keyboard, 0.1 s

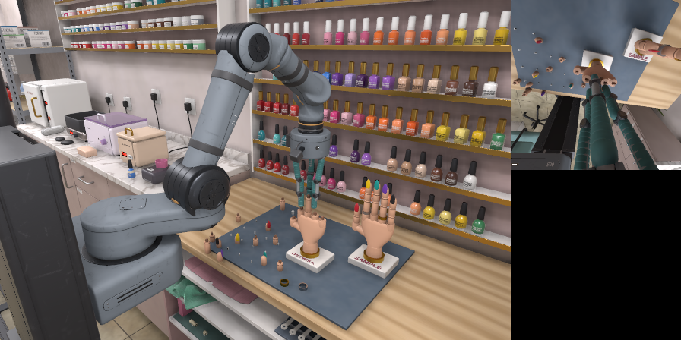R 135 429 869, 0 100 1, 98 0 22, 25. Base. Camera 620, -1 36 93, 100 2 0

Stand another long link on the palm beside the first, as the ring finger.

> r7 z6
